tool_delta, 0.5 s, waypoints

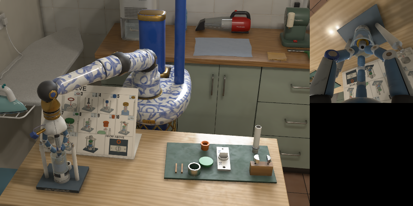R -375 945 1267, 1 100 -1, -37 1 93, 16, tips 0 -15 147, 14 8 147, -15 8 147. Base. Camera 1102, -1 51 86, 100 1 0

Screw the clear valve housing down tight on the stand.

R500500500499500378499t500500500i500500500m501499500 B500500500
